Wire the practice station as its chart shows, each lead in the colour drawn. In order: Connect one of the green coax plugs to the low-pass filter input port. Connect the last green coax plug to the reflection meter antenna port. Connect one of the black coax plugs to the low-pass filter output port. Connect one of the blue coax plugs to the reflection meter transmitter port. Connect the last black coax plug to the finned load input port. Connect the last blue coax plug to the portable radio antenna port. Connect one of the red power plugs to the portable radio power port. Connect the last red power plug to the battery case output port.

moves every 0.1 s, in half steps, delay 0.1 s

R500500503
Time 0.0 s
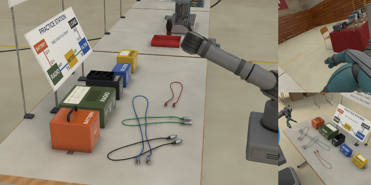C524 R560613612480542588598501522081t513490603i518589604m503590605e614627547

B502496502
B508486506
B516473512
B523460518
B527452522
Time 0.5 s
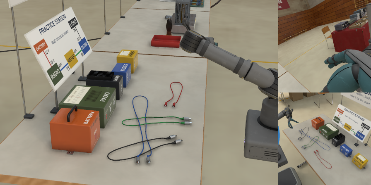C524 R558613617478542588597501524081t513490603i518589604m503590605e613627552

B529448523
B529449523
B527454521
B522463517
B514476511
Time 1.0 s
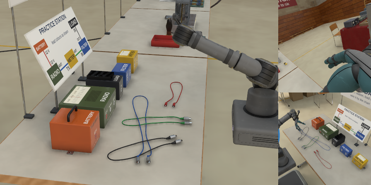C524 R549613638471542586595501532081t513490603i518589604m503590605e610627577

B506489505
hold
hold
hold
hold
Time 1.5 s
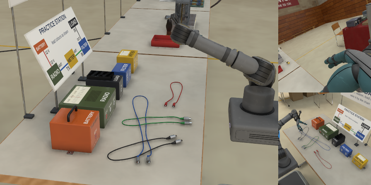C524 R548613641470542586594501533081t513490603i518589604m503590605e608627583

hold
Ri499500500m500494500
Ri497500500m500472495
Ri496500500m501453477
Ri496500500m502456463
Rm502474466
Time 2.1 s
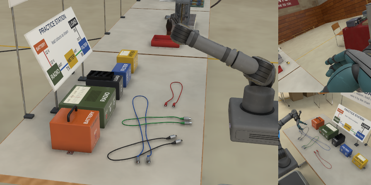C524 R548613641470542586594501533068t513490603i515589604m503552593e608627583

hold
Rm500498493
Rm500499495
R499502501t500502501i500497501m500500496
R499514499t500508501i500492501
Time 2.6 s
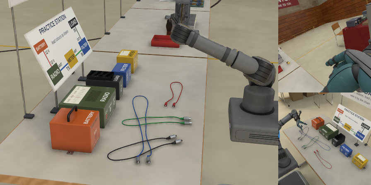C524 R548613641470542586594501533060t513489603i513588604m505536564e608627583

R497528497496498499500t500511501i500488501
R498538496487492494500t500512501i500489500
R498542496477484490500
R500542497469478486500t500506499i500494499
R497544497465476485500t500503498i500490499
